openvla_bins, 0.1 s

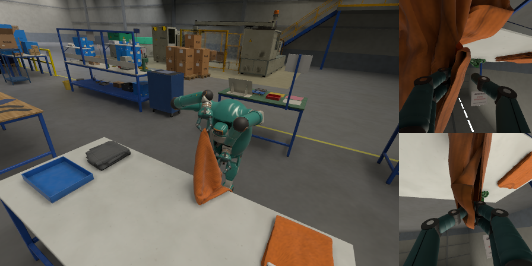R 24 -5 1106, -11 96 -26, 98 7 -16, 0, tips 0 -4 141, 12 6 144, -12 6 145. L 149 256 1272, -26 70 -66, 96 16 -21, 21, tips 0 19 145, 12 -20 146, -12 -19 146. Base. Camera 909, 5 -89 -45

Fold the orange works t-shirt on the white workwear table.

128 128 128 128 128 128 0 128 128 128 128 128 128 128 128 128 128 128 128 128 128 128 26 128 127 128 128 129 128 128 129 128 128 128 128
